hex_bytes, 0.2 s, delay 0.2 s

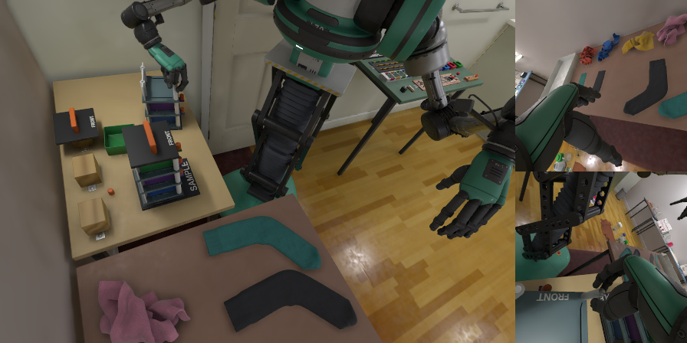R -173 601 755, 1 99 -16, 96 -5 -27, 16, tips 14 29 124, 24 59 125, 6 60 125, -10 43 56, -22 41 51. L 469 423 270, 0 100 0, 46 0 89, 96, tips 15 12 123, 21 -106 124, 4 -106 126, -13 -107 122, -28 -104 102. Base. Camera 1599, 15 80 58, 98 -18 0

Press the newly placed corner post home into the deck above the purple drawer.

7DC7FA7358008008008A580080D8018008008008008008008018057F1800800800800800800800800800000800800800800800800800800800800800800800800800800800800
